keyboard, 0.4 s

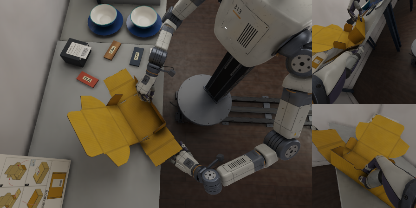R -24 892 329, 10 94 -34, -71 -17 -69, 0, tips 18 36 123, 22 49 125, 5 46 123, -13 47 121, -28 49 109. L 140 960 54, -9 99 10, 74 13 -66, 27, tips 55 -104 74, 26 -140 102, 4 -153 103, -18 -145 98, -39 -120 89. Base. Camera 1728, 1 95 33, 100 -1 0

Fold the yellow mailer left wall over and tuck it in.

L> a33 r54 w32 k5 e3 l5 middle 0 -1 -1
